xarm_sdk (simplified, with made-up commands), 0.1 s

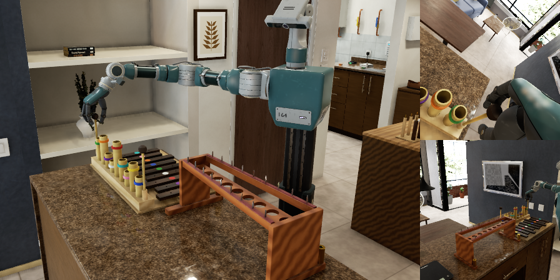R 319 -758 201, 0 0 -100, 88 -47 -1, 27, tips 15 24 124, 24 66 125, 6 66 125, -10 40 66, -21 40 59. Base. Camera 1519 431 663, -83 -45 -32, -48 88 1
arm.set_servo_cartesian([318.7, -757.7, 201.1, -179.7, 0.0, 62.0])
arm.set_gripper_position(240)
arm.move_thumb(15.2, 24.2, 124.0)
arm.move_index(23.8, 66.1, 125.4)
arm.move_middle(6.4, 66.5, 125.2)
arm.move_ring(-9.8, 40.5, 66.3)
arm.move_little(-21.0, 39.5, 59.3)
base.move(0.0, 0.0, 0.0)

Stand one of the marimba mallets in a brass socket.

arm.set_servo_cartesian([318.9, -757.7, 201.1, -179.7, 0.0, 62.0])
arm.set_gripper_position(177)
arm.move_thumb(15.2, 27.7, 124.0)
arm.move_index(23.8, 61.1, 125.4)
arm.move_middle(6.5, 61.5, 125.1)
arm.move_ring(-9.9, 40.8, 65.6)
arm.move_little(-21.5, 39.7, 59.0)
